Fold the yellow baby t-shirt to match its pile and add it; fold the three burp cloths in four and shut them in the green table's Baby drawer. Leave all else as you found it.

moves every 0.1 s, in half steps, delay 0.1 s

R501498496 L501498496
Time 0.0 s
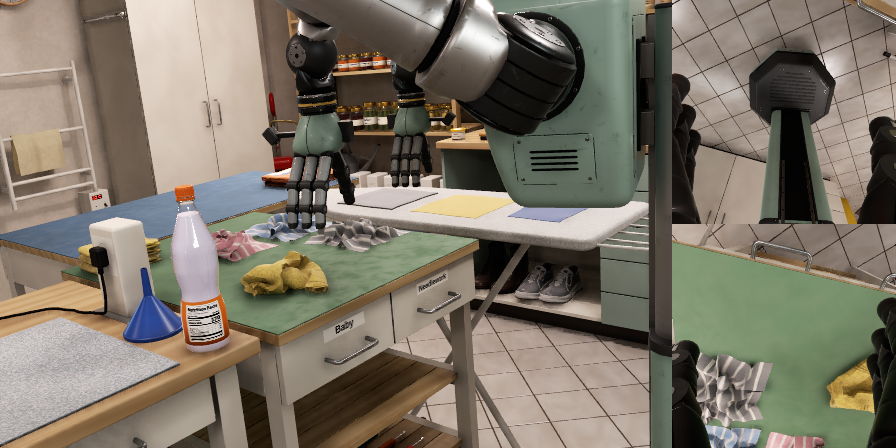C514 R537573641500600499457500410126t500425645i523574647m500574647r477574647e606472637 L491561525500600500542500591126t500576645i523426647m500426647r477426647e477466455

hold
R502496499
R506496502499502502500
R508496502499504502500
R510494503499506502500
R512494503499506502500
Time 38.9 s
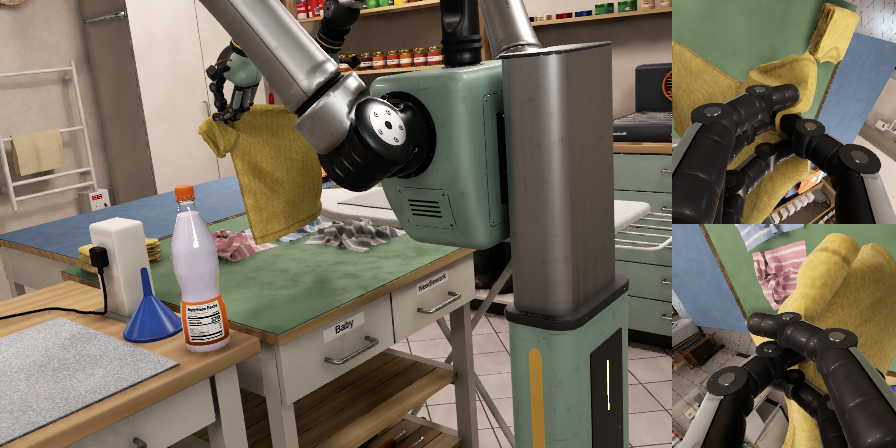C514 R477530664455580540542558430000t500509639i523485639m500522652r477486638e582467648 L438527620455580541431440541000t500505645i523501644m500488648r477506644e458466518

R451504534507498504500 L447506531507500506500
R453506534507498506500 L450508529505500506500
R453508534505498506500 L450510529504502507500
R455508535505498504500 L451510532504502507500
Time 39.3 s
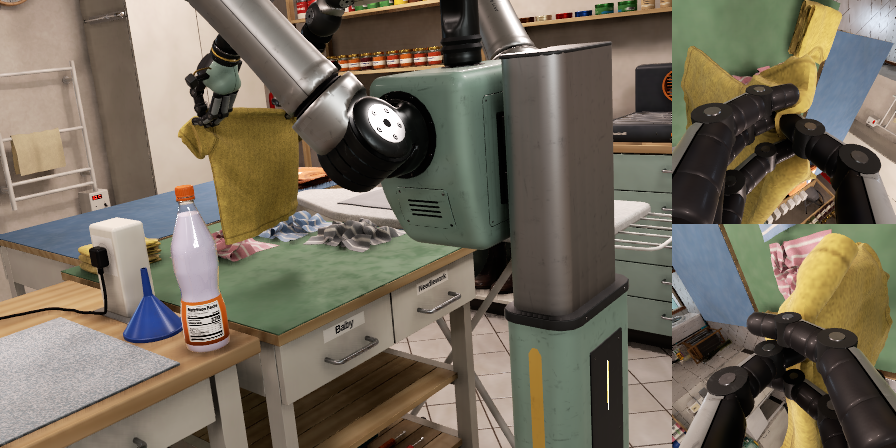C514 R465532672452577543541562433000t500509640i523485639m500522652r477486638e573469649 L426529627453577543433437540000t500505645i523501644m500488648r477506644e455469523

R455510535507496504500 L451512532505502506500
R450512536e458516502 L449516533505502506500
R449516539505498504500 L446520536
R448520541506498502500 L443526538503500505500e491526539
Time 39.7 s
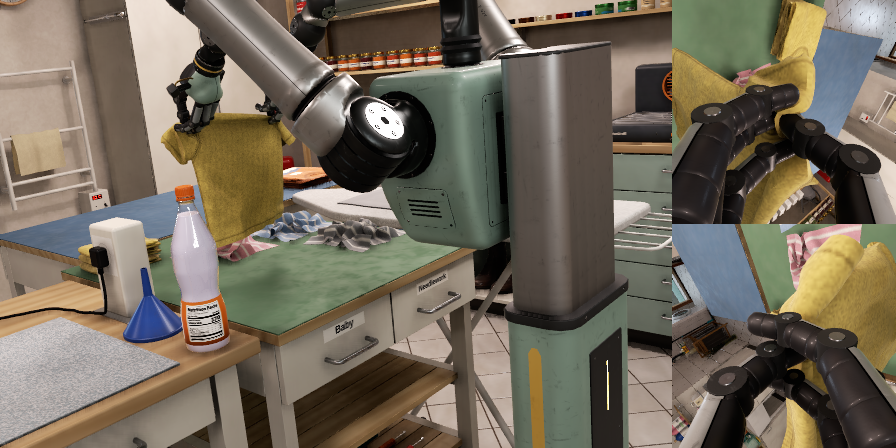C514 R452535681450574544541566437000t500510639i523485639m500522652r477486638e562474650 L412533636450573546437433539000t500505645i523501644m500488648r477506644e451474530

R452526538506498502500 L450530536503500505500e489526536
R467530528505498504500 L466534524503502505500e486526525
R486534513505498504500 L483536510503502505500
R506540493 L504540493
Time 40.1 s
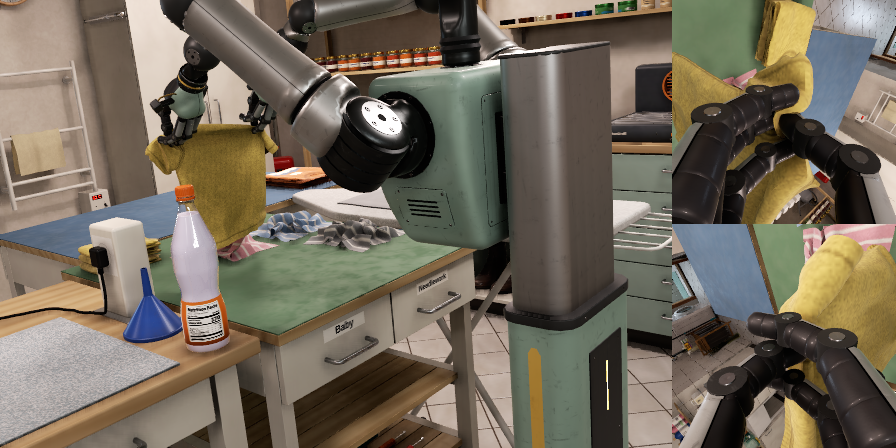C514 R443542689448572546541568440000t500509639i523485639m500522652r477486638e555479652 L402540643448571547439431539000t500505645i523501644m500488648r477506644e449479535

R523546479e505520524 L523546479e474522490
R531550472e511526532 L533550472e467528484
R534554468 L534554468
R534552470 L532552468501500498500
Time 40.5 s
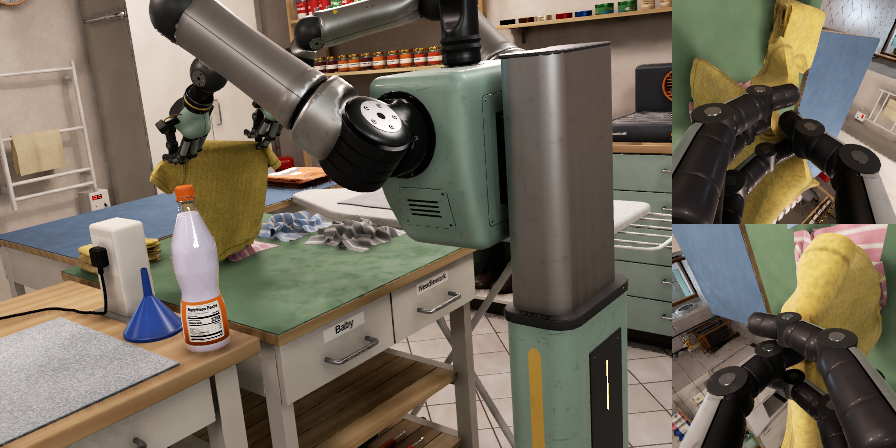C514 R447551685447571547541569441000t500509640i523485639m500522652r477486638e557482656 L406549640447571548440430538000t500505644i523501644m500488648r477506644e445482533

R534546470499500498500 L532548468499500498500
R534544468497500495500 L534544468497500497500
R536542469497500497500 L535544466497500497500
R536542469497500497500 L535544466497500497500
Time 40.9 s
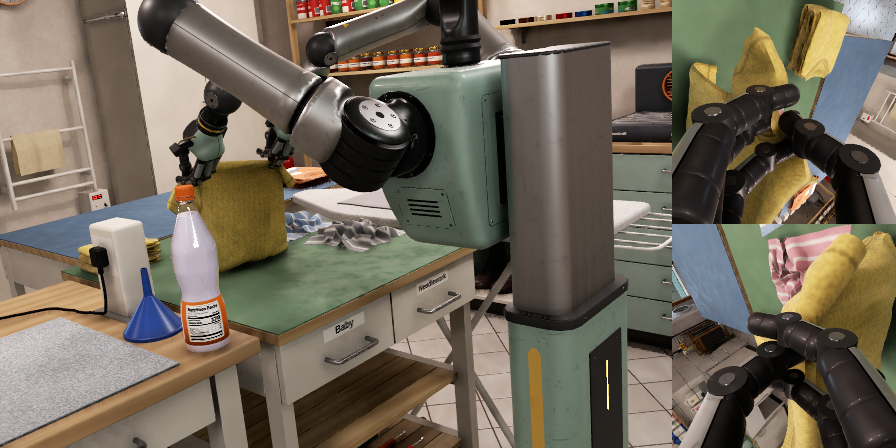C514 R454562679448572546542568440000t500510639i523485639m500522652r477486638e560484660 L413561633449572547439431539000t500505644i523501644m500488648r477506644e441485530

R537542467497500497500 L537544467497500497500e496506499
R537542467497500497500 L537542467497498497500
R537540465e499504502 L537542465
R537538467499500498500 L537542465499500498500
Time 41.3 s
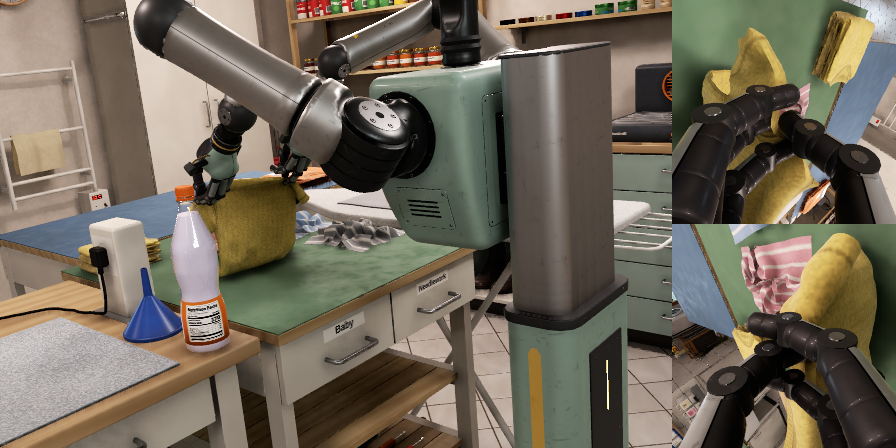C514 R463573671450574544543566438000t500509639i523485639m500522652r477486638e562486662 L422572625450574545437433540000t500505644i523501644m500488648r477506644e440487528

R537538465497500495500 L535542464497500495500
R537540465 L537540465
R535540466497500497500 L537540467497500497500
R534540468495500494500 L537542467495500496500
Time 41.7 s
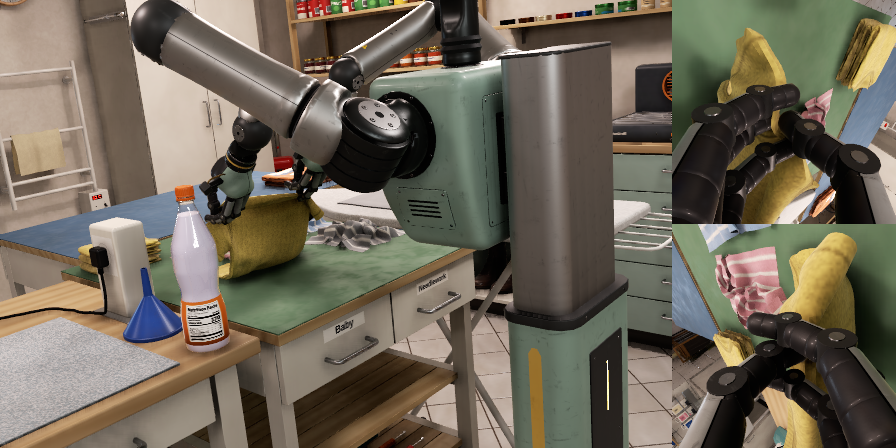C514 R470581664451576543544564437000t500509639i523485639m500522652r477486638e562488663 L430581618452576544436435541000t500505644i523501644m500488648r477506644e438489529

R536540469495500494500 L537542467493500494500e499508512
R536540469495500494500 L537542467493500494500
R534540468494500492500e487510502 L535542466493500494500
R534540468494500492500e485510502 L535542466494500492500
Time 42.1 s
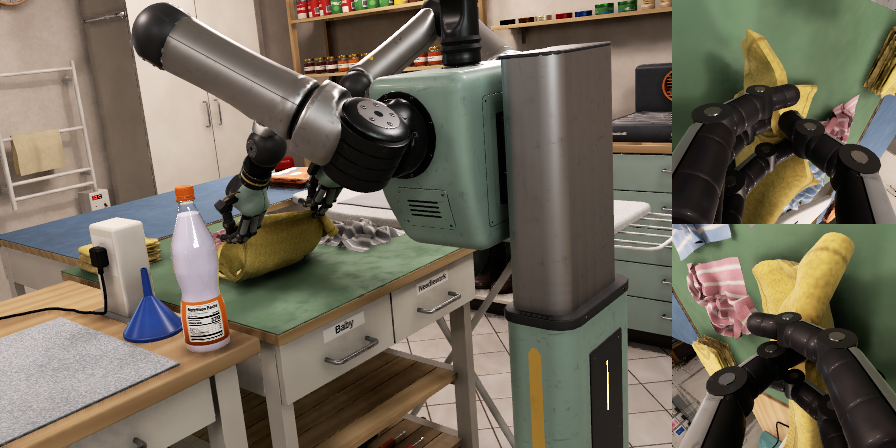C514 R477590658454579541546560435000t500510639i523485639m500522652r477486638e560490663 L437590612454579541434439543000t500505644i523501644m500488648r477506644e438491531

R534540468494500492500e487512502 L535542466494500492500
R534538468493500494500e487514502 L537540465493500494500
R534538468493500494500e490528514 L539540466493500494500
R537536467494500492500e490538520 L539536466494500492500
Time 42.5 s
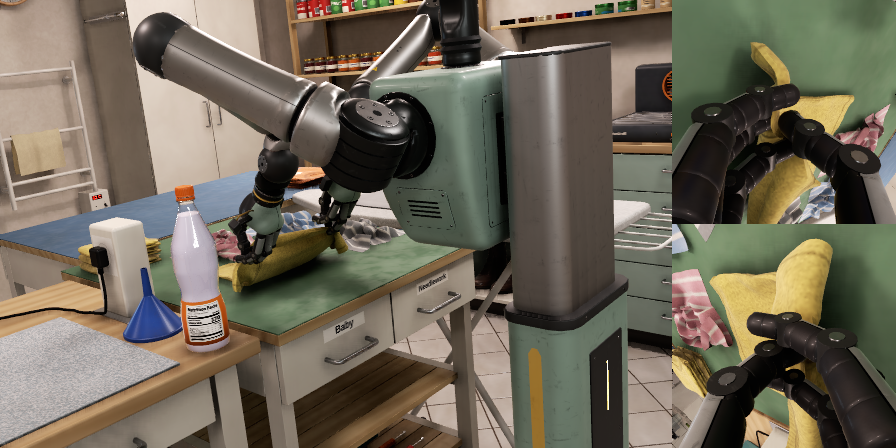C514 R485599651459583537550554432000t500509639i523485639m500522652r477486638e557492664 L444600605459583537431445546000t500505644i523501644m500488648r477506644e437494534

R537532467494500492500e490532514 L537534465494500492500
R537530465494500492500e490520507 L540532462492500491500
R538528463494500492500e487512502 L541530460492500493500
R537522465493500494500e489508501 L538526463493500494500
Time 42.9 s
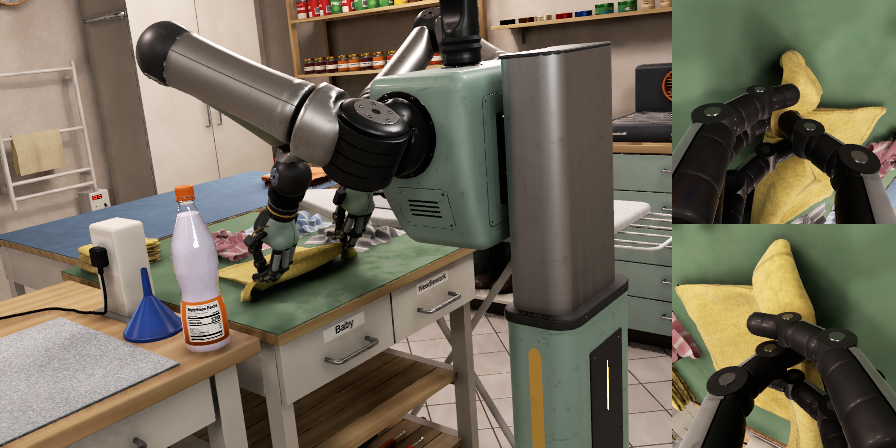C514 R493607644464587532553548430000t500510639i523485639m500522652r477486638e555498666 L453608597464587533428451549000t500505644i523501644m500487648r477506644e437497537

R534518468493500494500e492508500 L535520466493500494500
R528514475495500494500e494506500 L529514473495500494500
R520510483497500495500 L522510481497500497500
R511504491 L512504489
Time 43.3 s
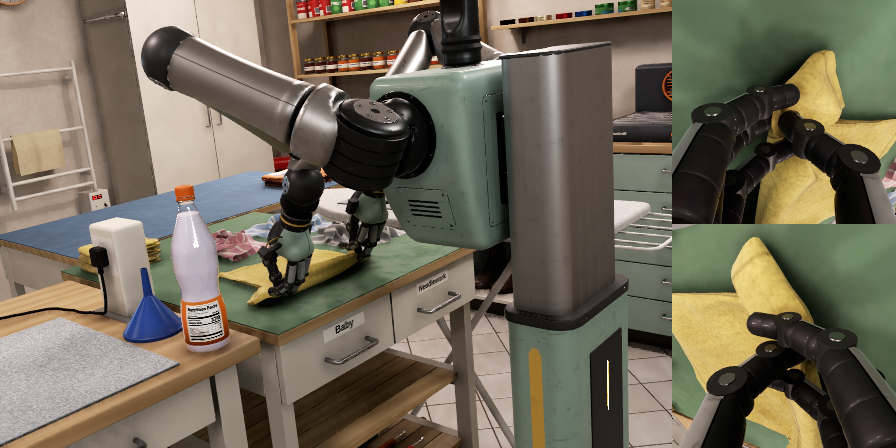C514 R500611637468590529555542428000t500509639i523485639m500522652r477486638e552499666 L460613590468590530426457551000t500505644i523501644m500487648r477506644e437499540

hold
hold
hold
hold
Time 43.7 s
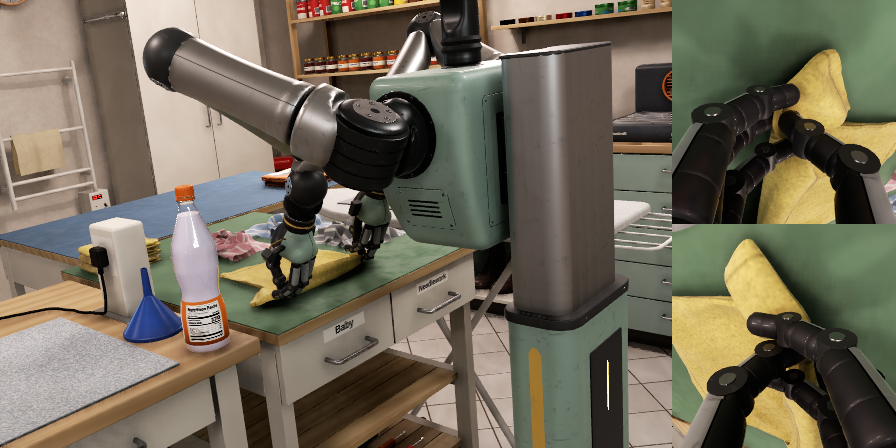C514 R501612636469591528555541428000t500509639i523485639m500522652r477486638e552500666 L462613589468590529425457551000t500505644i523501644m500487648r477506644e438499541

hold
hold
hold
R501486496498500499500 L504484495499500498500
R504470493495502496500 L506468493495500494500
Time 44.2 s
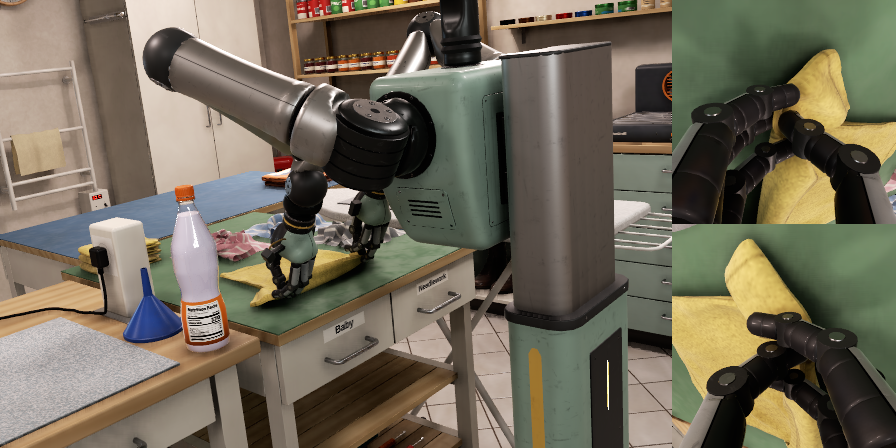C514 R501611636469591527555541427000t500510639i523485639m500522652r477486638e553499666 L462612589469591528425458552000t500505644i523501644m500487648r477506644e437498540

R505454489493504494500 L507450490493502494500
R506446485492504493500 L510438486492502493500
R506444485490504493500 L510434486490502491500e507456446
R506444485490506491500 L508434488490502491500e508458444
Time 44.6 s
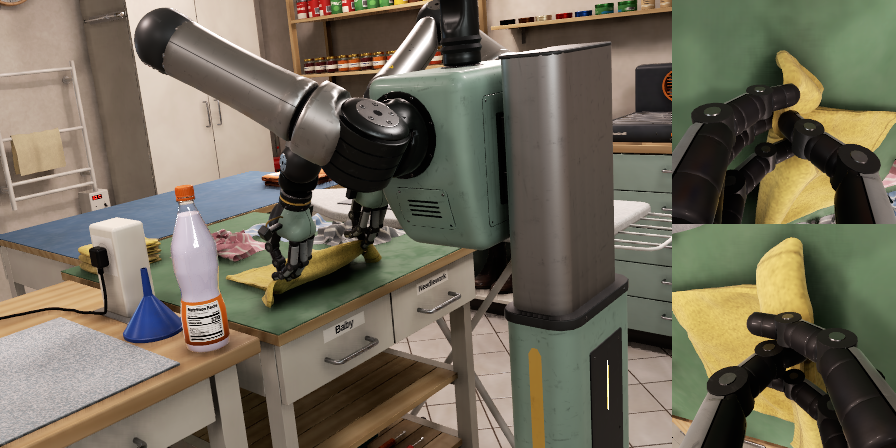C514 R502602634473594523555534424000t500509639i523485639m500522652r477486638e558494665 L464602587474593524424465554000t500505644i523501644m500487648r477506644e438492533

R506444485492506491500 L508434488490502491500
R507444483492504493500e531468488 L508434486490502491500
R509446484493504494500 L508434486493502494500
R509446482495504496500 L509436484495502496500
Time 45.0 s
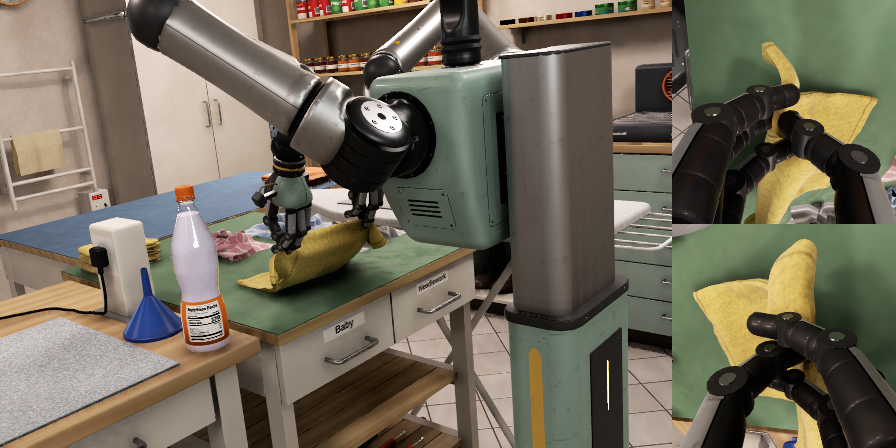C514 R504590631479596518554526420000t500510639i523485639m500522652r477486638e565486663 L465587584481596518423474558000t500504644i523501644m500487648r477506644e440483521

R512446481497504497500 L507436483494504498500
R512448481497504497500 L507434483496504499500e519472457
R510450480 L507436483498504499500e521474456
R511448478498504499500 L509436482498504499500
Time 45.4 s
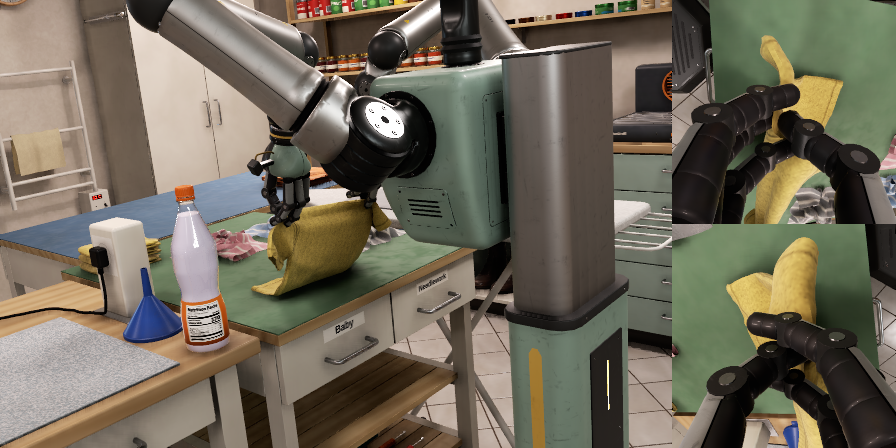C514 R506578627482597516552523417000t500510639i523485639m500522652r477486638e571480660 L467573581483597516424476560000t500504644i523501644m500487648r477506644e444477511

R512448479499504498500 L509436482496504499500
R512446481497504497500e524476482 L507434483496504499500
R511446482496504499500e528476481 L506436485496504499500
R511446482498504499500 L508436486496504499500
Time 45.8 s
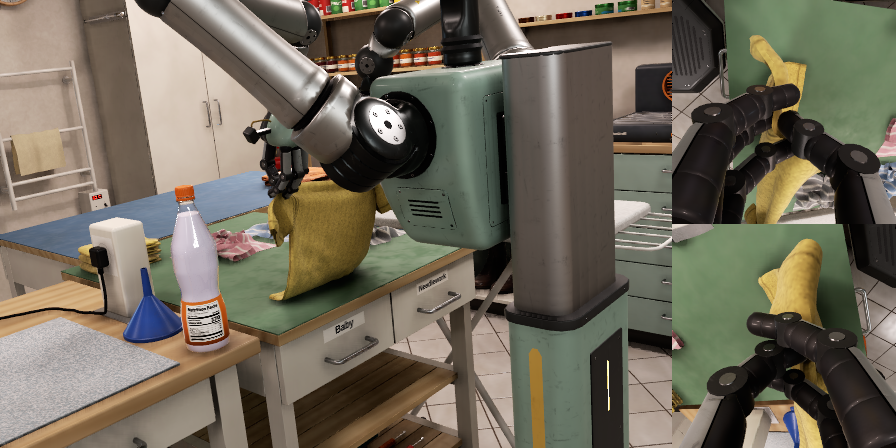C514 R508567623484598514549521416000t500509639i523485639m500522652r477486638e576475656 L468559577484598515426478563000t500504644i523501644m500487648r477506644e448473501

R511442484500504500500 L508434488499506502500
R510442486501504502500 L508436488501506504500
R510446486503504505500 L507440490503504505500e528482475
R510452488503504505500 L507446492503502505500e528484477
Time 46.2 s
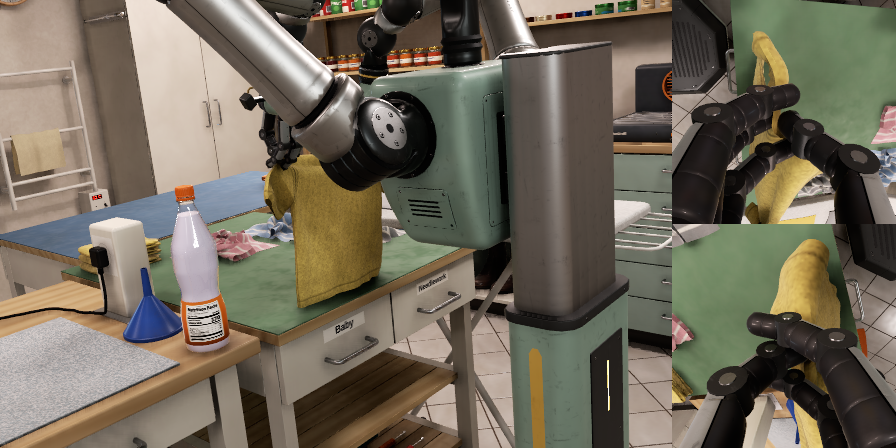C514 R510553619482597516546522414000t500510639i523485639m500522652r477486638e584470651 L470544574483597516429477567000t500504644i523501644m500487648r477506644e454469493

R507462492 L506458493e519488485
R504472495502502501500 L506472495501502502500
R502486499502500501500 L502484499
hold
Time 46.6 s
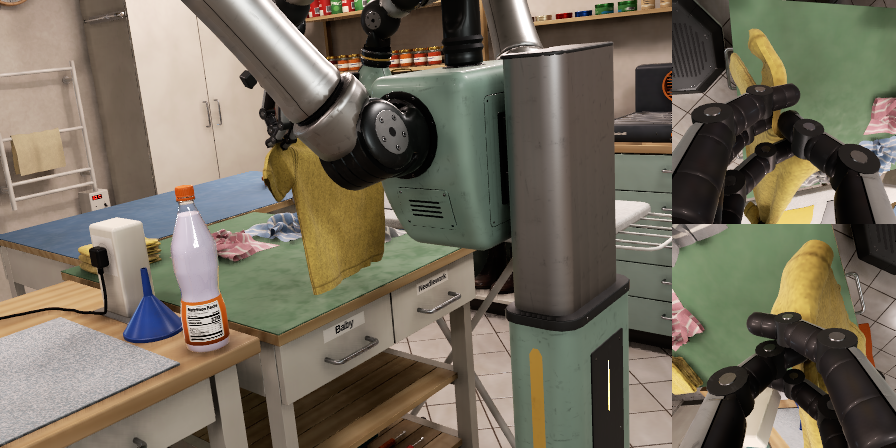C514 R511547618481597517545524414000t500509639i523485639m500522652r477486638e586468649 L471537573481597517430475567000t500504644i523501644m500487648r477506644e458467490

hold
R502498499
hold
hold
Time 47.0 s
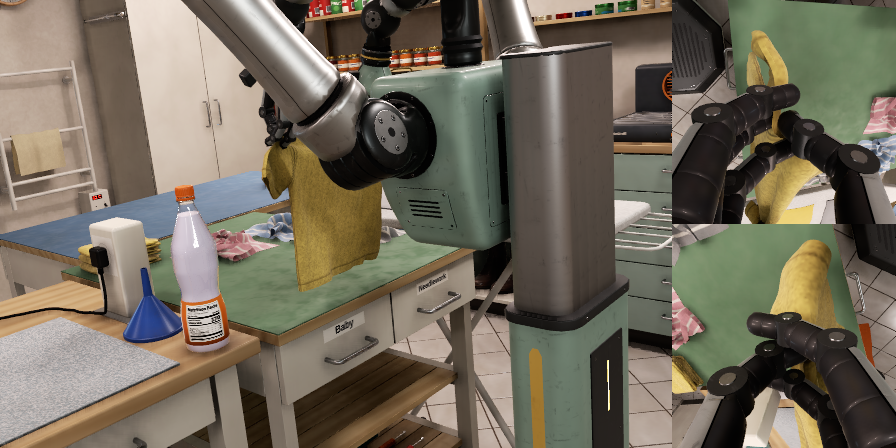C514 R511547618481597517545524414000t500510639i523485639m500522652r477486638e586468649 L471537573481597517430475567000t500504644i523501644m500487648r477506644e458467490

hold
hold
R500514500498500499500 L498514499498500499500
R498530501497500497500 L496530501497500497500
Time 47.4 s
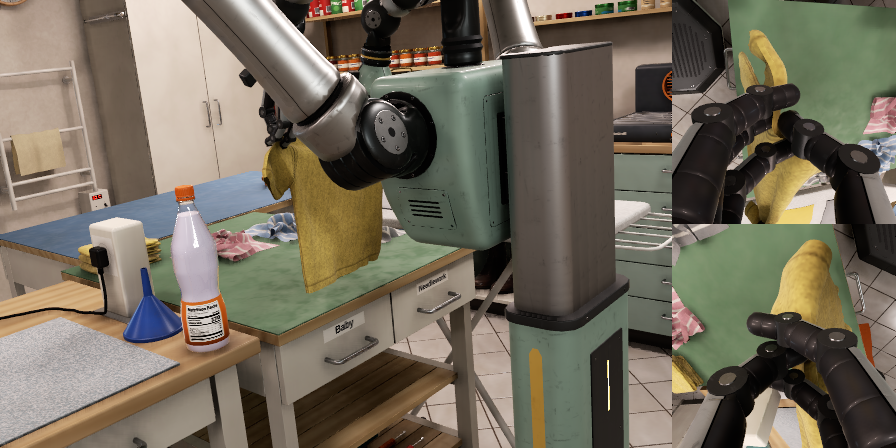C514 R511548618481597516545524414000t500510639i523485639m500522652r477486638e586468650 L471538573481597517430475567000t500504644i523501644m500487648r477506644e457467491

R494544507497502495500 L492544506495500494500
R491550510495500494500e471514514 L486552511495500494500
R486546513495498494500 L483552516495498494500
R485540515495498494500 L480546519
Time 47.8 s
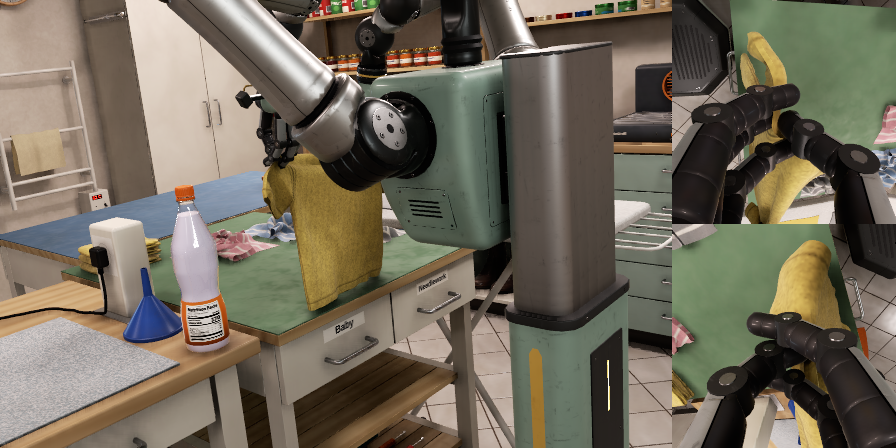C514 R509557620485598514546519413000t500509639i523485639m500522652r477486638e581470652 L468548575485598513429480568000t500504644i523501644m500487648r477506644e453470495

R482534520 L475542522497496497500e482512532
R474530524497500497500 L471540527497496495500e484512535
R471530527495498494500 L466536532497496495500
R468528530495498494500t500516487 L463536535497498495500
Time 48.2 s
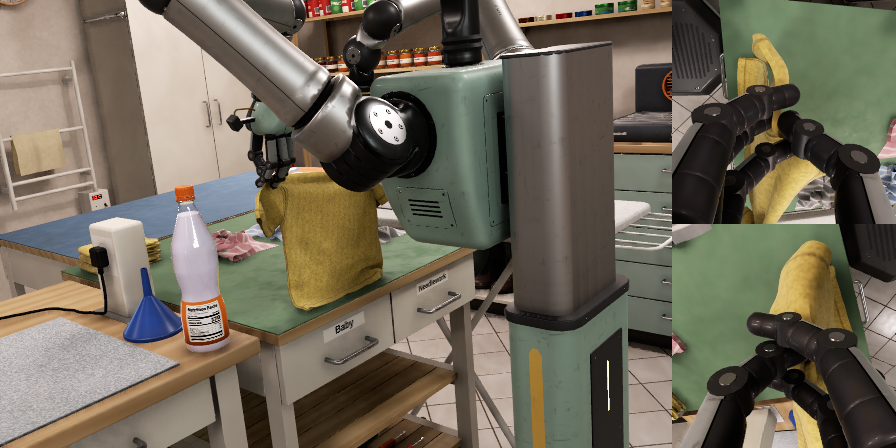C514 R504565625488599511547515413000t500510639i523485639m500522652r477486638e575474655 L462557581488599510427484566000t500504644i523501644m500487648r477506644e449473502

R466526532497498497500 L460536538497498495500
R466526530497498497500 L460534538497496497500
R468526530497498497500 L462534537497496497500
R468526530497498497500e470514502 L463534535497496495500
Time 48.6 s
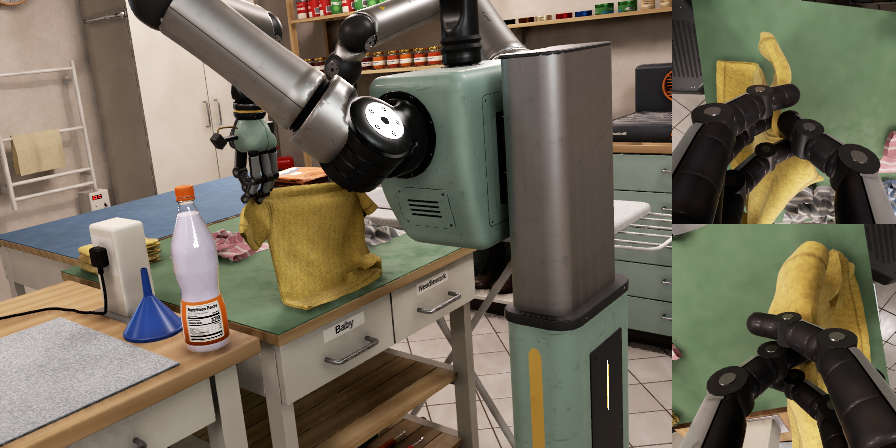C514 R495572632492599507549510413000t500511639i523485639m500522652r477486638e566480658 L451566590492599506424490565000t500504644i523501644m500487648r477506644e444478514

R469526528499498498500 L463532533
R469528527499498498500 L464534531499496498500
R469528527499498498500 L464534531e496516543
R469528528499498498500 L463534533498496499500
